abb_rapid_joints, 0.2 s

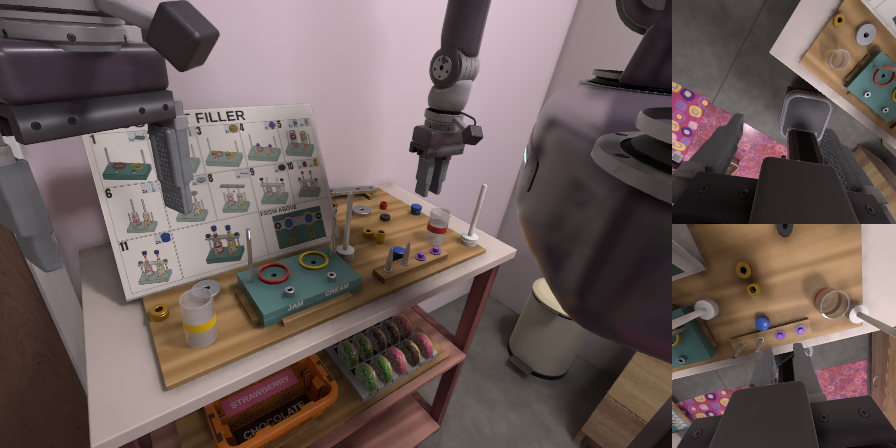R joints 22 24 49 106 -1 1 9, 307 -288 174, 0 0 -100, -50 -87 0, 23. L joints 10 23 20 110 0 28 -10, 407 252 299, 0 0 -100, 0 -100 0, 94. Torso joints 885. Base. Camera 148 371 438, 42 -76 -49, -85 -52 7
T_ROB_R: MoveAbsJ [21.9,23.5,49.5,106.1,-0.9,1.0,8.8], vmax, fine, tool0;
T_ROB_R: g_MoveTo 23.4;
T_ROB_L: MoveAbsJ [10.4,23.1,19.8,109.5,0.0,27.6,-10.4], vmax, fine, tool0;
T_ROB_L: g_MoveTo 94.0;
Set_torso [885.4];
Set_base [0.0,0.0,0.0];

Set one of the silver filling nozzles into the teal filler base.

T_ROB_R: MoveAbsJ [14.2,29.8,51.0,104.4,0.0,-5.1,22.6], vmax, fine, tool0;
T_ROB_L: MoveAbsJ [10.4,23.2,19.9,109.5,0.0,27.4,-10.4], vmax, fine, tool0;
Set_torso [886.5];
Set_base [-0.1,0.1,0.0];
